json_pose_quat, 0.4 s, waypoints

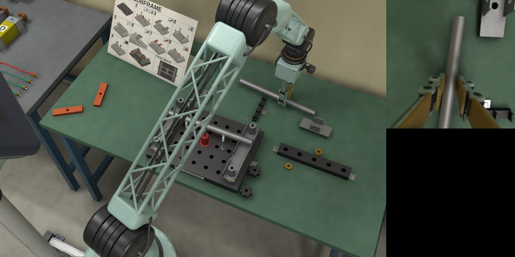R 782 -474 27, 0 0 -100, -90 45 0, 26. Base. Camera -335 -282 1368, 57 10 -82, 12 -99 -4
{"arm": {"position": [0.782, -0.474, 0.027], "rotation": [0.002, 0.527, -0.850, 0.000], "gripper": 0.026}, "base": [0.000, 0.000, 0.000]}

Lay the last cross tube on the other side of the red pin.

{"arm": {"position": [0.765, -0.457, 0.110], "rotation": [0.000, 0.530, -0.848, 0.001], "gripper": 0.015}}
